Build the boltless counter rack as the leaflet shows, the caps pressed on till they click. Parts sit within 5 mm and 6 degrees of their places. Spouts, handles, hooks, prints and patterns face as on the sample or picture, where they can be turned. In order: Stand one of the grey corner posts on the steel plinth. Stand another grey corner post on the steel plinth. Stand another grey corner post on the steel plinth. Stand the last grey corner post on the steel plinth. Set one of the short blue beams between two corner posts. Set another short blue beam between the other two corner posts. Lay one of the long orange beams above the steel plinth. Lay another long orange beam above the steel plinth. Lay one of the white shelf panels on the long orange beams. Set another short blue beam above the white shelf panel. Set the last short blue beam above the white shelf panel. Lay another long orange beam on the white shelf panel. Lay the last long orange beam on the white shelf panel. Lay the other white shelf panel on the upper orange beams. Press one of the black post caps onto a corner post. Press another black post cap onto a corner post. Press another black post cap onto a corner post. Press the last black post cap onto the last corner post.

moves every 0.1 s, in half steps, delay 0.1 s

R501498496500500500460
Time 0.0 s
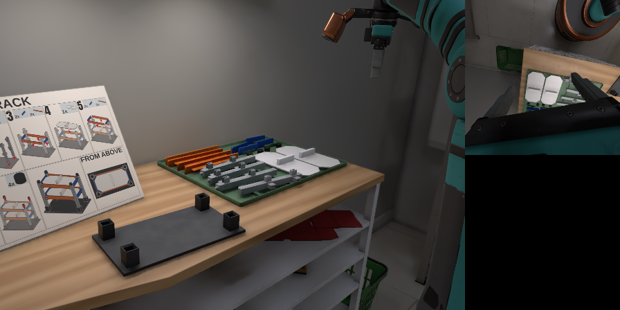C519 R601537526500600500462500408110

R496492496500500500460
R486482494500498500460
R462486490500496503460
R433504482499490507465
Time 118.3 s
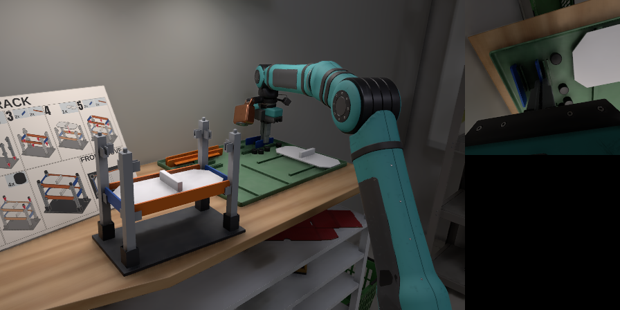C519 R535607595500600500568500426003

R481424459500498500500
R461414425500494500500
R447414394500490500500
R436418372500486500500
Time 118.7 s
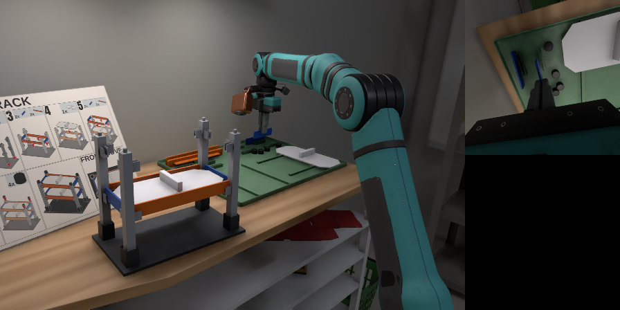C519 R530595586500600500569500428003

R430424358500480500500
R427432355500474500500
R426436351499466501500
R424440349499462501500
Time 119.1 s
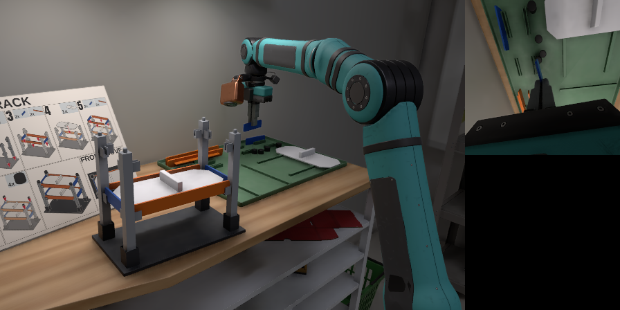C519 R519584563500600501578500438003

R424442349499458501500
R424444349499456501500
R424446349500454500500
R423448348500454500500
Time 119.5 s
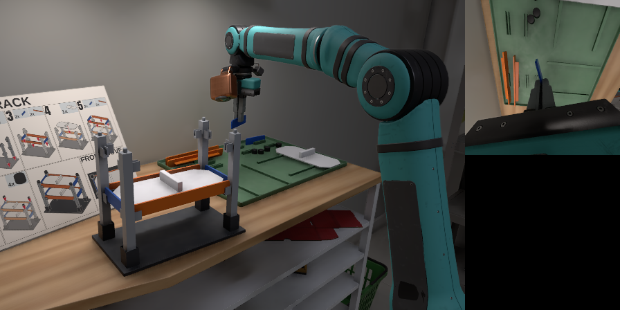C519 R506575539500600500591500458003

R424450346500454500500
R423450345497454500500
R424450346497454500500
R421450346499454501500
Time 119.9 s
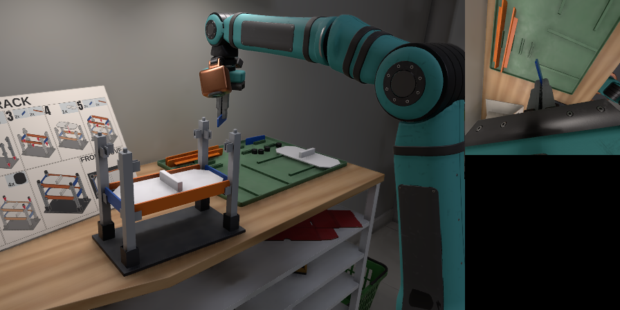C519 R494567515500600500598500483003

R421452346499454501500
R423454345499454501500
R423454345499454501500
R423454345500454500500
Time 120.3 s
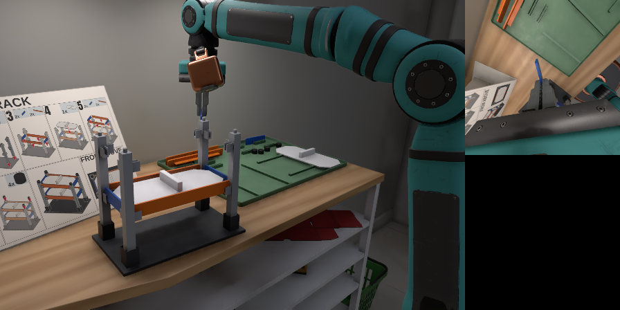C519 R481560491500600500600500508003

R423456345500454500500
R423456345500456500500
R423458345499456501500
R421458343497460500500
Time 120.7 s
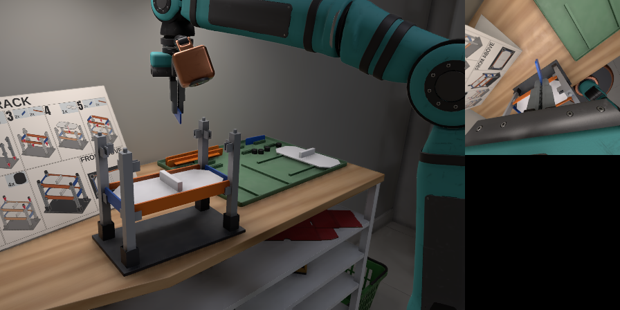C519 R469554466500600501594499533003

R421462343497464500500
R421464343497470500500
R421468343499474501500
R423474345499482501500
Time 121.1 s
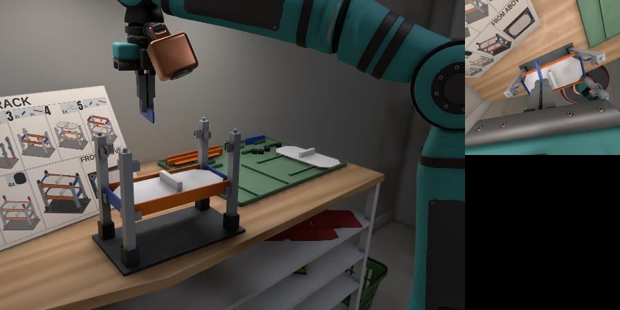C519 R457548441500600500587499549003

R427484349499488501500
R437506367499492501500
R450526391499496501500
R467544428
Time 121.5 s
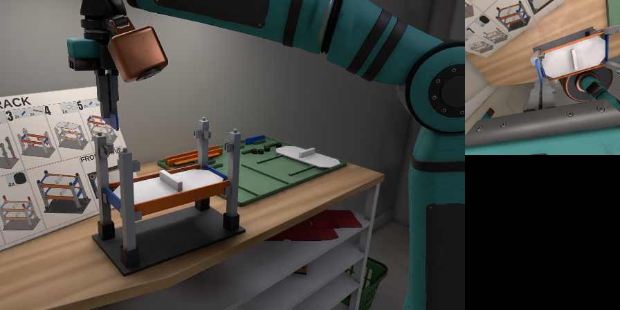C519 R446548419500600501584500555003

R480550458
R491542480
R497528492
hold
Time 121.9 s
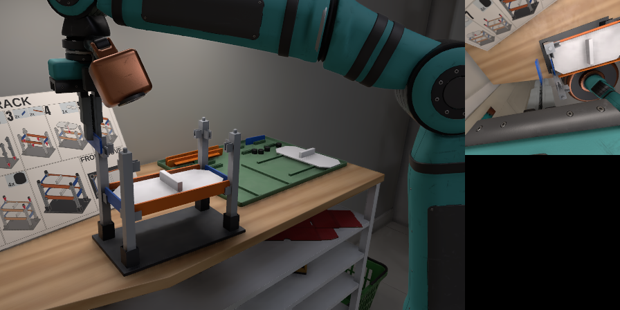C519 R443555413500600500584500555003

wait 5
R503498503
hold
hold
R504498501
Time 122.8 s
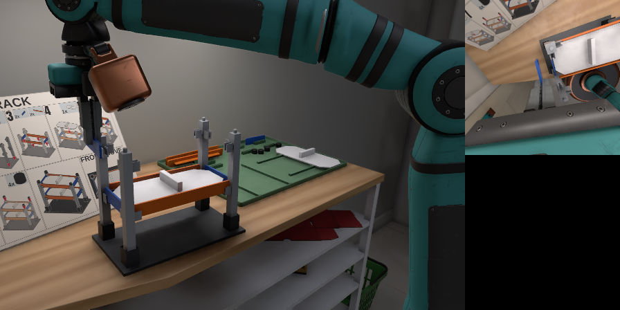C519 R443556413500600500584500555003

hold
hold
R511500506
R520502511
R527502518
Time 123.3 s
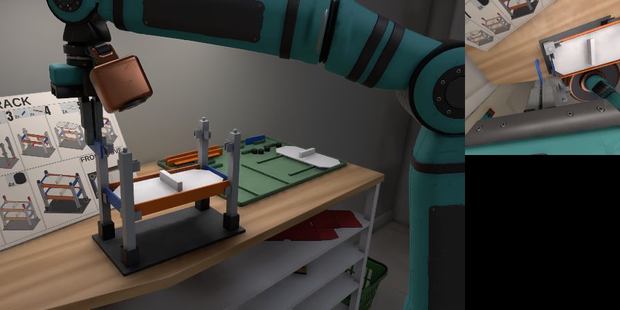C519 R444556414500600500584500555003

R528500520500504500500
R521500518
R514500514500502500500
R513500513500492500500
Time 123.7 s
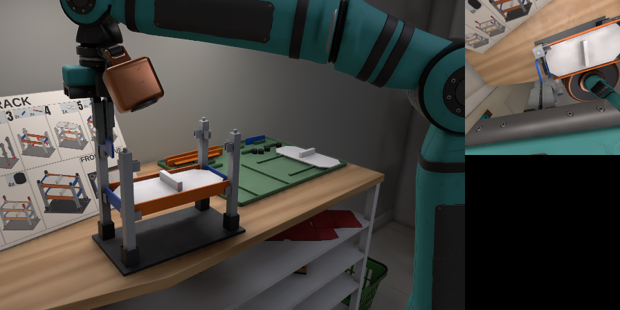C519 R448557417500600500585500553003

R514500511500486500500
R516500510500482500500
R513502507500486500500
R510506504
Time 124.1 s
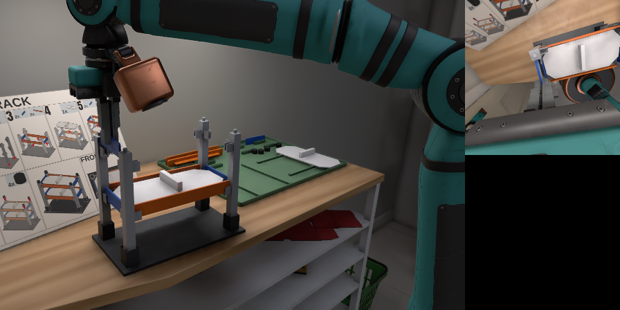C519 R449557419500600500580500560003

R504512501
R503516500
R503518500
R503516500
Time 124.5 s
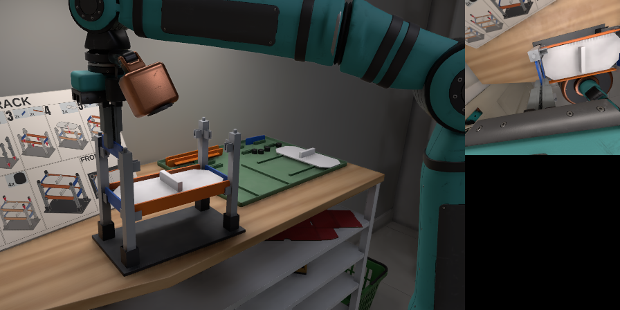C519 R450560419500600500579500561003

R503514500
hold
hold
hold
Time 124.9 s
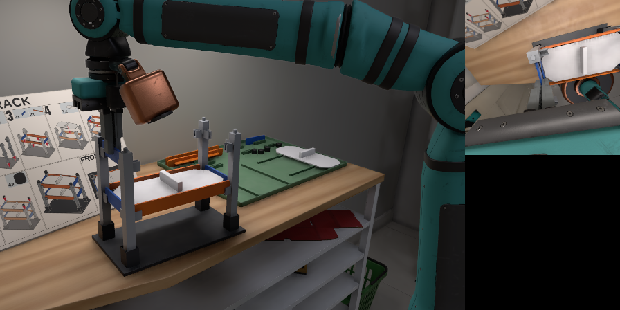C519 R450562419500600500579500561003

hold
R503498500500500500511
hold
hold
hold
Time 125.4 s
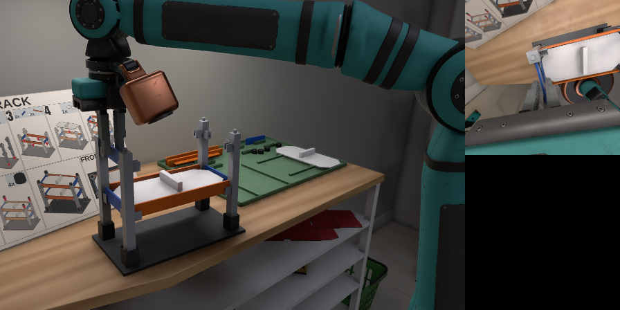C519 R450562419500600500579500561014

R503488500
R503472503
R507462513
R517460531500502500500
R531472562500510500500
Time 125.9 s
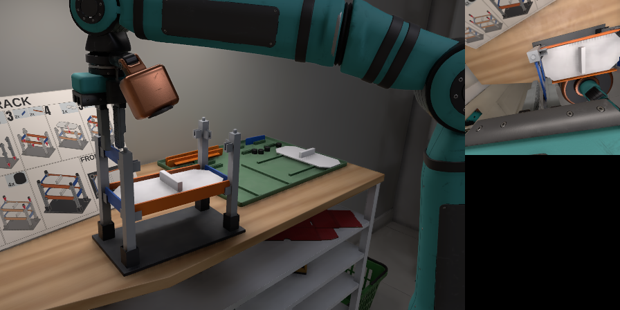C519 R450558420500600500579500561014

R547488594500520500500
R560506624500536500504
R569518644501554501500
R573526651501572501500
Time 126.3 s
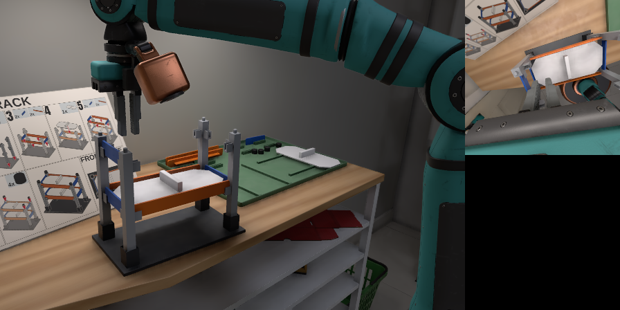C519 R457557435500600499586500551018

R573528651501590501500
R570532645500604500500
R567530640500614500500
R563532635500620500500
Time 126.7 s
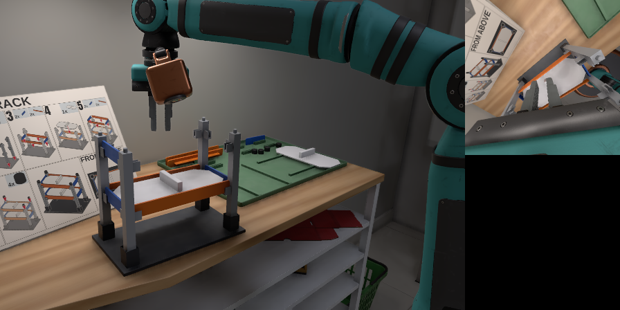C519 R468561459499600499600501504018

R562532631501622501500
R562532628501624501500
R560530627501626501500
R560530627500626500500
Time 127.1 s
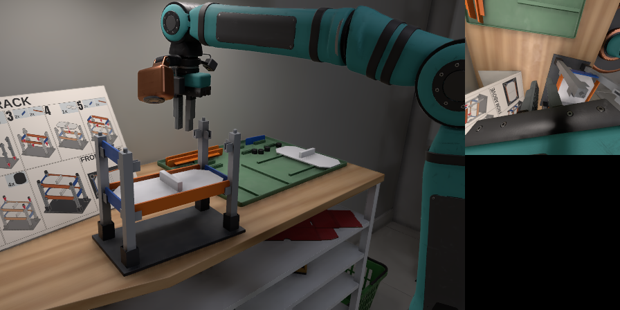C519 R478567480498600500580501440018

R560530627500626500500
R559532628500624500500
R559532628501624501500
R560532627501624501500
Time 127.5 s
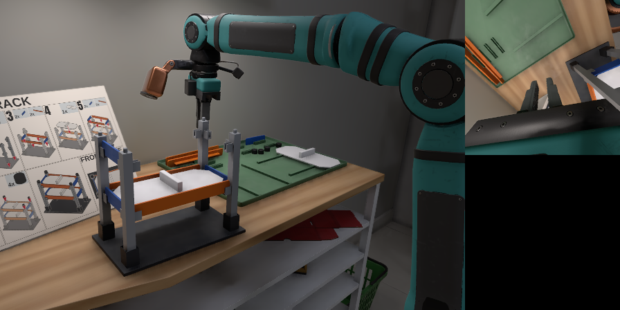C519 R487572501498600500523500403018

R560534627500626503500
R560532627500626503500
R559534628500626503500
R557532627500624500500
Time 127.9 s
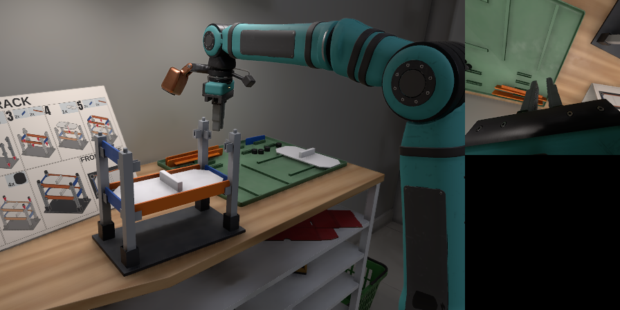C519 R497578521497600500455499411018

R556534628500624500500
R556532628499624501500
R556534628500624503500
R556534628500624503500
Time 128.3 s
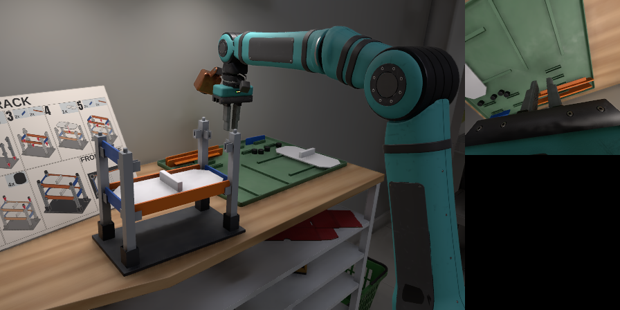C519 R505583542497600501408497460018

R556534628500624503500
R557534633499620501500
R559536640499616501500
R559540645499606501500
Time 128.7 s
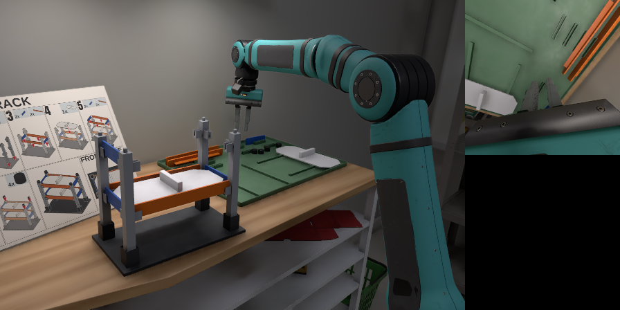C519 R515589563496600502404496527018

R560542652500592503500
R557544652501574501500
R553544645500554500500
R539542623500536500500
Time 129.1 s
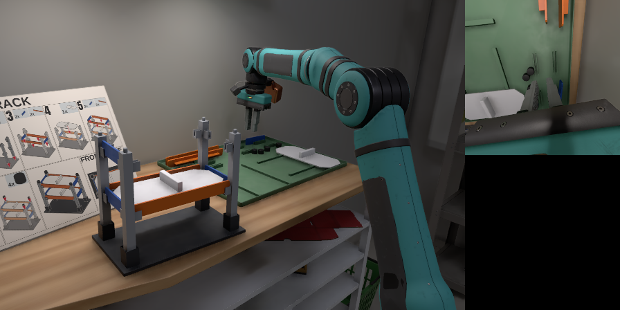C519 R524596588496600504429495570018

R526540593500520500500
R512532559
R504522530
R501512513
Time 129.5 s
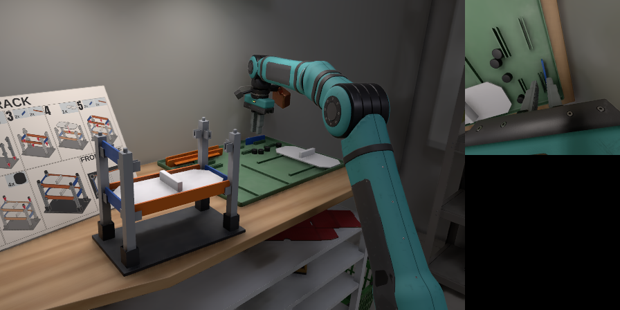C519 R528603603497600503438495578018

hold
hold
hold
R501496499500502500500
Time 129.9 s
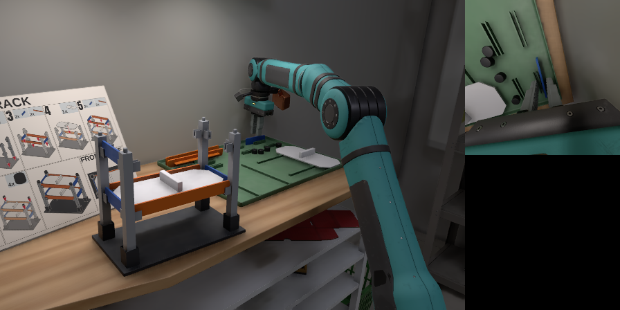C519 R528604604497600504438495578018

hold
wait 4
R500496494
hold
hold
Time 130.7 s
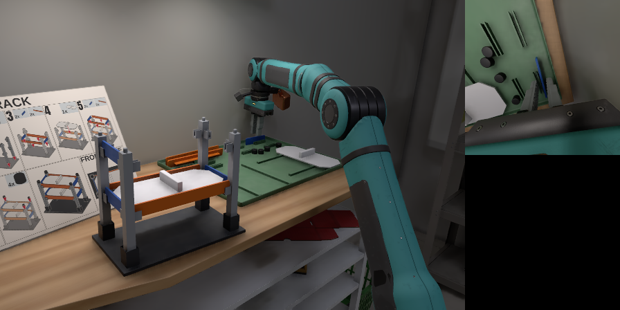C519 R528604604497600503439495579018

hold
hold
R501506496
R500516494
R500524494
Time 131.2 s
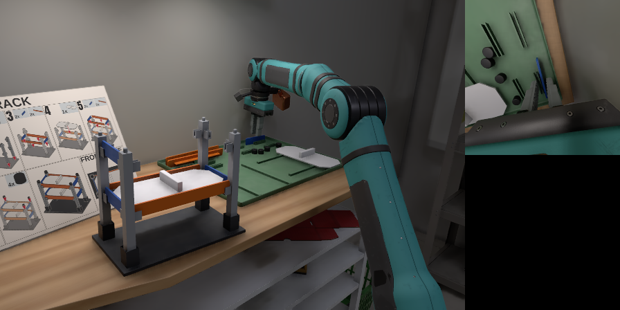C519 R528605604497600504439495579018

R501524496
R501516496
R503508497
hold
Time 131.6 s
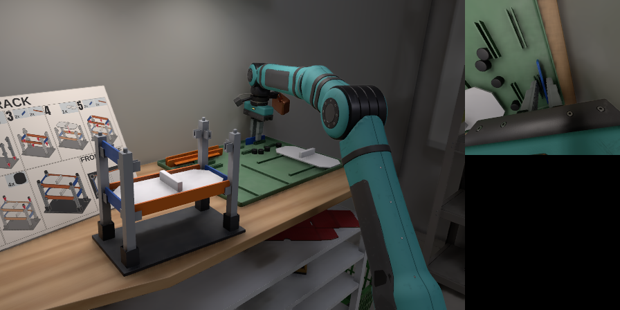C519 R528609603497600503439495579018

R501498499500500500482
hold
hold
hold
hold
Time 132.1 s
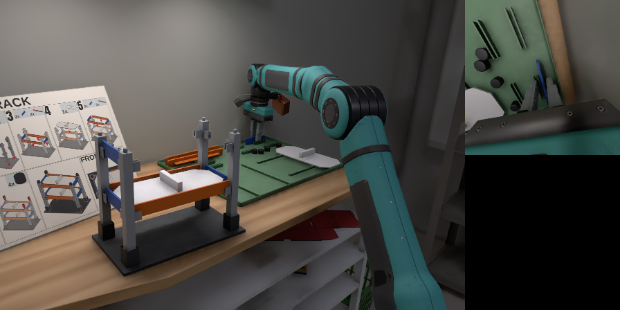C519 R528609604497600503439495579004

hold
R501494496
R501480496
R500460492
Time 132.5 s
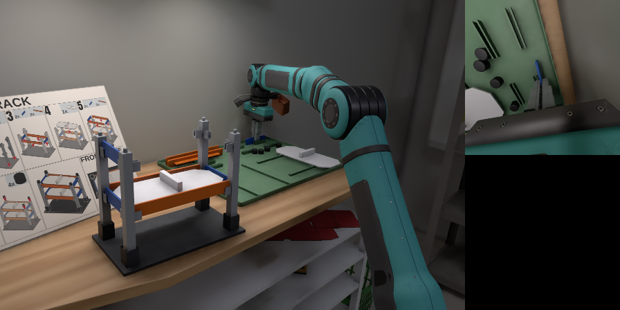C519 R528609604497600503439495579003

R497436475501498501500
R490420451503496500500
R483410412501488499500
R477408379501480499500
